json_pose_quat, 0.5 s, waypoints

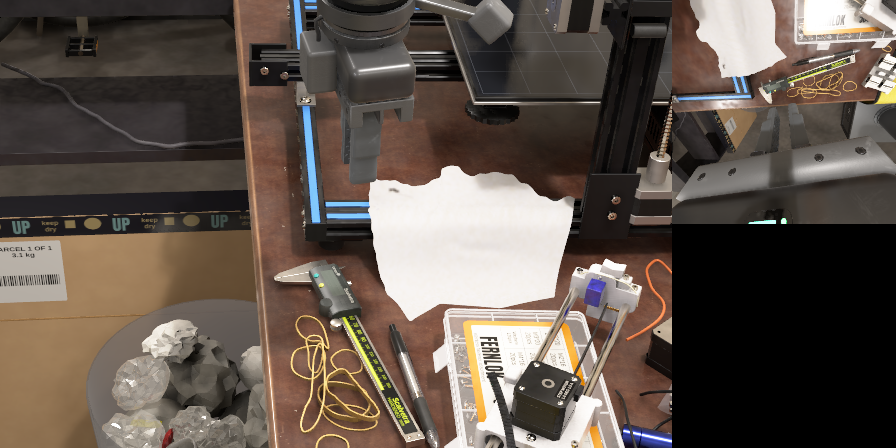R 435 611 178, 3 13 -99, 13 -98 -12, 15. Camera 318 -138 636, 11 82 -57, 99 -11 4
{"arm": {"position": [0.435, 0.611, 0.178], "rotation": [0.063, -0.996, -0.062, -0.019], "gripper": 0.015}}

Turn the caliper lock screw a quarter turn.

{"arm": {"position": [0.450, 0.671, 0.050], "rotation": [0.108, -0.988, -0.101, -0.037], "gripper": 0.010}}
